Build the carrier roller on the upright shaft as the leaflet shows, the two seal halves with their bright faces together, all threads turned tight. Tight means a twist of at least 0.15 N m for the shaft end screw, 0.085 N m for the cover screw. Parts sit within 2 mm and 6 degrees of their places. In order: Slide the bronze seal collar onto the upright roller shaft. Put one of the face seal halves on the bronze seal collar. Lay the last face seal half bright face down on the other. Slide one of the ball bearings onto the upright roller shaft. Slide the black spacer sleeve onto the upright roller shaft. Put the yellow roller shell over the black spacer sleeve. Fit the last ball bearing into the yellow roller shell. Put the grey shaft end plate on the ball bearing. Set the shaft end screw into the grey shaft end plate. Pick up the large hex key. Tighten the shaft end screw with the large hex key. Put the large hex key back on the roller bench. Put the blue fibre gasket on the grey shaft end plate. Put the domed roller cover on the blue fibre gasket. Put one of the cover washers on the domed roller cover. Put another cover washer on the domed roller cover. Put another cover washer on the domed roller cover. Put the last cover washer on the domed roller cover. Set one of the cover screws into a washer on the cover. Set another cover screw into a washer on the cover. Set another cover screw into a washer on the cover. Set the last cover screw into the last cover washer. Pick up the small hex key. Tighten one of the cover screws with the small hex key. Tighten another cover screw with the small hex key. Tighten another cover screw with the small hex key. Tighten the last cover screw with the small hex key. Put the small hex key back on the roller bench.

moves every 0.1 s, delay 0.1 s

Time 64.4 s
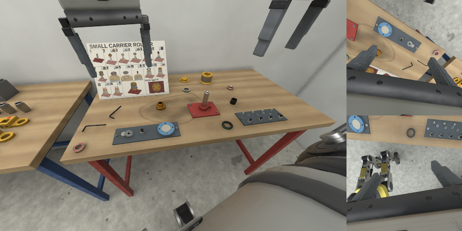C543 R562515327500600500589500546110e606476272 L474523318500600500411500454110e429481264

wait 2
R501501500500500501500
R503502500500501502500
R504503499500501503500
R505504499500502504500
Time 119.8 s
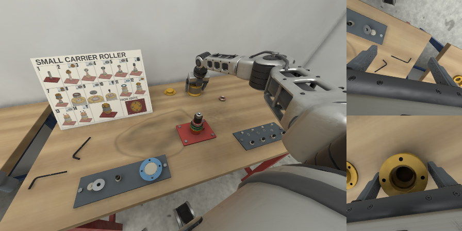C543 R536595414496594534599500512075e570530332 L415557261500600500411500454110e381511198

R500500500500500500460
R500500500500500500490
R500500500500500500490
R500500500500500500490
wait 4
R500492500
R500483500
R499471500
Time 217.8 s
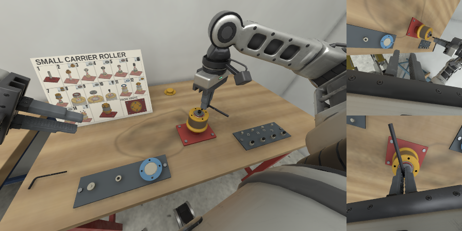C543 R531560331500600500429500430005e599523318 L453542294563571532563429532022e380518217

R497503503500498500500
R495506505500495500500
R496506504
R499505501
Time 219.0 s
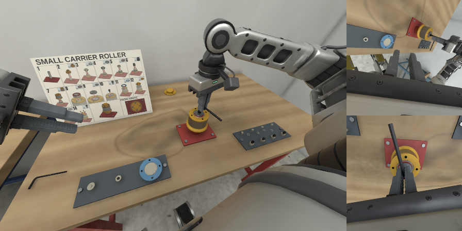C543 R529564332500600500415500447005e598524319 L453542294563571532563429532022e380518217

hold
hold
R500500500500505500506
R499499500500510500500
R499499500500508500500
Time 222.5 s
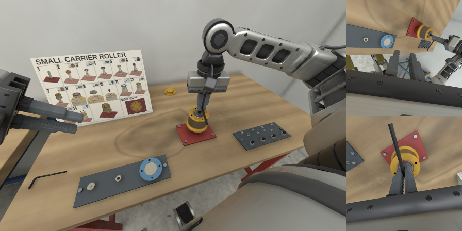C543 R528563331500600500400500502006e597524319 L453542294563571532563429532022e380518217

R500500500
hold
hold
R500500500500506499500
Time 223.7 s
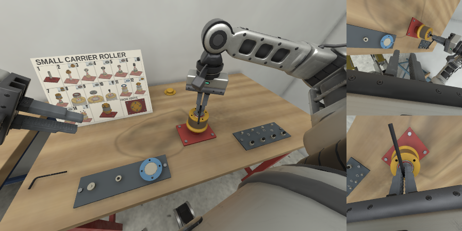C543 R527564331500600500404500527006e597523320 L453542294563571532563429532022e380518217

hold
R500500500500506500500
R499500500500511500500
R499500500500508500500
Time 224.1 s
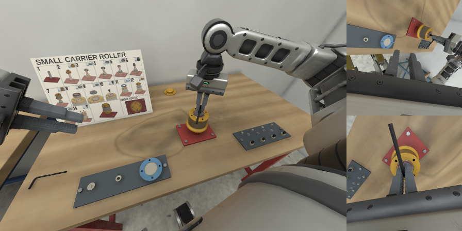C543 R527564331500600500406500535006e597523320 L453542294563571532563429532022e380518217

R500499500
hold
hold
R500500500500506500500
R499500500500511499500
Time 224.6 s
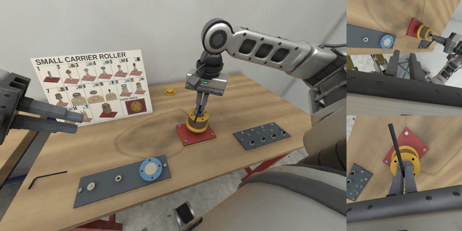C543 R527563331500600500407500538006e597523320 L453542294563571532563429532022e380518217

R500500500500508499500
R500500500500503500500
hold
hold
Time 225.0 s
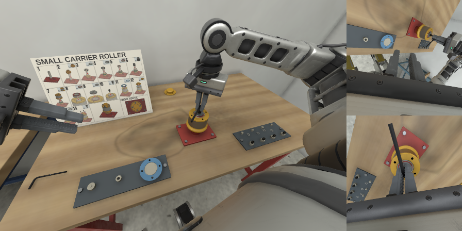C543 R527563332500600500412500547006e596523320 L453542294563571532563429532022e380518217

R500500500500506500500
R500500500500511500500
R500500500500508500500
R500500500
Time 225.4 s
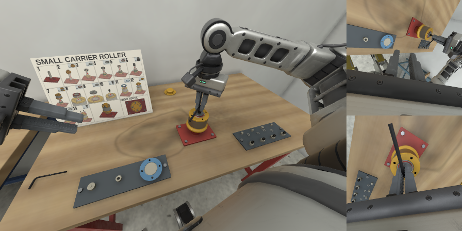C543 R527563332500600500416500555006e597523320 L453542294563571532563429532022e380518217

hold
hold
R500500500499506500500
R500500500499511500500
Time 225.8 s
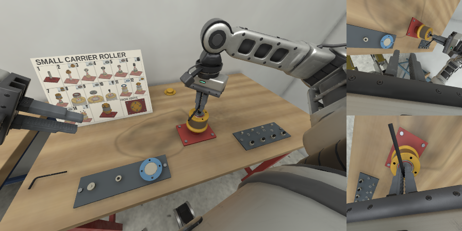C543 R527563332500600500419500558006e596523320 L453542294563571532563429532022e380518217

R500500500500508500500
R500500500
hold
hold
R500500500500506499500
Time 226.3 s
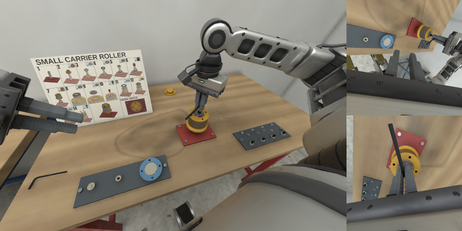C543 R526563332500600500423500564006e596523320 L453542294563571532563429532022e380518217

R500500500500511499500
R500500500500508500500
R500500500
hold
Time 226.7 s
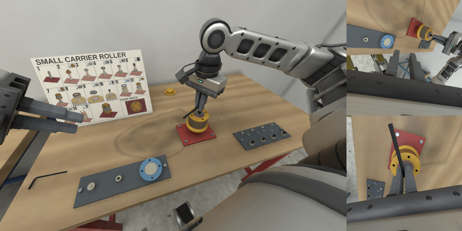C543 R526563332500600500430500571006e596523320 L453542294563571532563429532022e380518217

hold
R500500500500506500500
R500500500500511500500
R500500500500509500500
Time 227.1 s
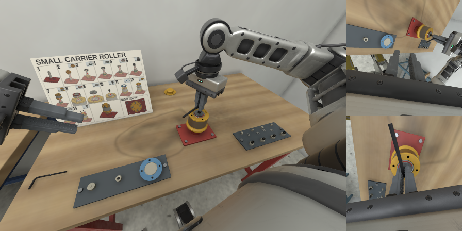C543 R526563332500600500436499577006e596523320 L453542294563571532563429532022e380518217

R500500500
hold
hold
R500500500499505500500
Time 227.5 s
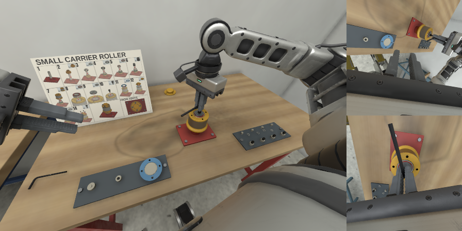C543 R526563332500600500438499579006e596523320 L453542294563571532563429532022e380518217

R500500500499510500500
R500500500500508500500
hold
hold
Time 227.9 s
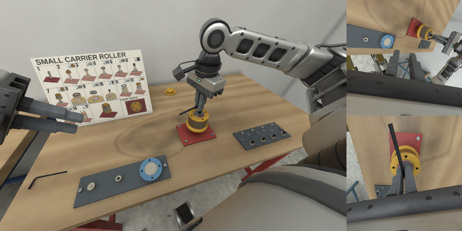C543 R526563332500600500446500584006e596523320 L453542294563571532563429532022e380518217

R500500500500506500500e499497500
R500500500500511500500
R500500500499508500500
R500500500499503499500
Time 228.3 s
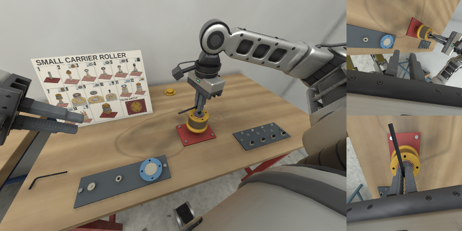C543 R526564332499600500455500589006e596523320 L453542294563571532563429532022e380518217

hold
R500500500500500500500
R500500500500501500500
R500500500500506500500
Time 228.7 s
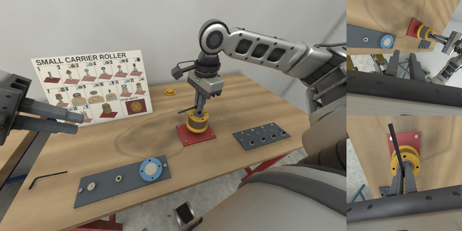C543 R526564333500600500456500590006e595523321 L453542294563571532563429532022e380518217

R500500500500510500500
R500500500500508500500
hold
hold
